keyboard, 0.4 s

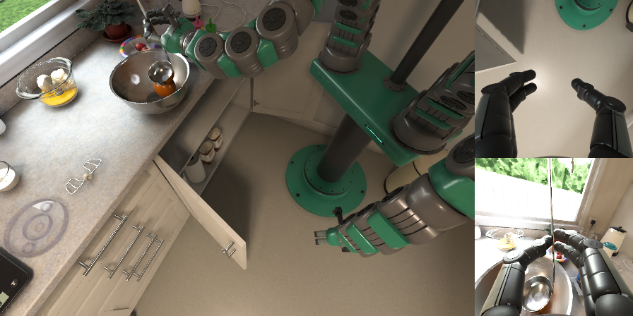R -243 361 631, -76 0 65, 64 -23 74, 0, tips 0 -9 145, 12 6 145, -12 6 147. L 282 832 165, 3 99 16, 100 -4 1, 55, tips 0 36 145, 12 -36 147, -12 -35 146. Camera 1395, -3 87 50, 100 4 0

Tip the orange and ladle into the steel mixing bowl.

R> d30 f24 w19 k14 e1 j12 index 0 1 0 middle 0 -1 -1
